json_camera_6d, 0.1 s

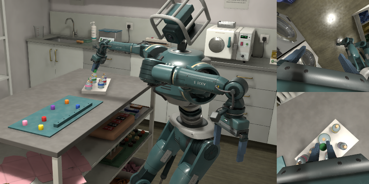R -307 -160 2267, -40 76 51, 56 -24 79, 23. L 292 187 1058, -4 95 32, -39 -31 87, 110. Base. Camera 706, 4 -95 -32
{"right": {"position": [-0.307, -0.160, 2.267], "rotation": [-0.726, -0.603, 0.329, 0.560, -0.241, 0.793], "gripper": 0.023}, "left": {"position": [0.292, 0.187, 1.058], "rotation": [-0.921, 0.090, -0.378, -0.387, -0.308, 0.869], "gripper": 0.110}, "base": [0.000, 0.000, 0.000]}

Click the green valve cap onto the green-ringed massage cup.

{"right": {"position": [-0.308, -0.153, 2.274], "rotation": [-0.718, -0.608, 0.338, 0.572, -0.240, 0.784], "gripper": 0.000}, "left": {"position": [0.292, 0.187, 1.058], "rotation": [-0.921, 0.090, -0.378, -0.387, -0.308, 0.869], "gripper": 0.110}, "base": [0.000, 0.000, 0.000]}
